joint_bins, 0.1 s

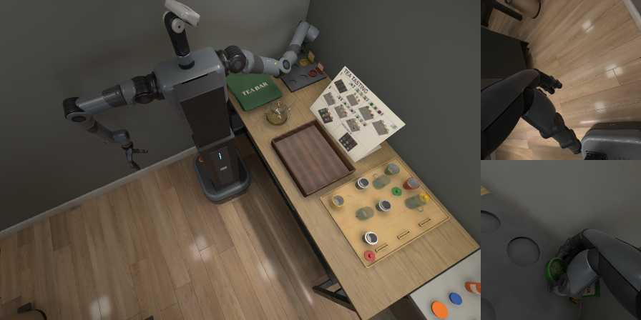R joints -12 58 40 63 78 -71 -54, 322 -770 884, 0 -4 -100, 100 3 0, 44, tips 17 15 124, 26 76 125, 6 77 125, -14 43 56. L joints 16 95 -94 95 -94 34 -64, 97 473 683, -15 -50 -85, 44 -80 40, 96, tips 17 13 122, 29 -106 123, 6 -107 125, -18 -107 121. Torso joints 690. Base. Camera -757 81 2000, 39 -14 -91, -41 -91 -4

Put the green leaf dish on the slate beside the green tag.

129 128 128 127 128 128 127 116 128 124 128 128 130 128 128 130 128 128 128 128 128 128 128 128 128 128 128 255 128 128 128 128 128 128 128 128 128 128 128 128 128 128 128 128
